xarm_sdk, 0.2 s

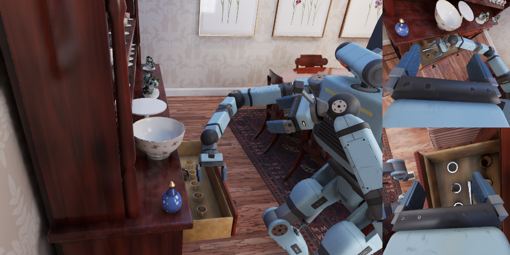R 638 -14 224, 2 61 -79, 100 0 3, 94. L 516 192 610, 64 -66 -39, -56 -75 36, 94. Camera 896 871 931, -16 -88 -46, -99 16 4
right.set_servo_cartesian([638.0, -14.1, 223.8, 178.1, -37.9, 91.1])
right.set_gripper_position(850)
left.set_servo_cartesian([516.1, 192.4, 609.6, 136.9, -57.8, 1.7])
left.set_gripper_position(850)

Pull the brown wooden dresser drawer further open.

right.set_servo_cartesian([636.2, -14.7, 214.3, 178.1, -37.9, 91.0])
right.set_gripper_position(802)
left.set_servo_cartesian([516.1, 192.4, 609.5, 136.9, -57.8, 1.7])
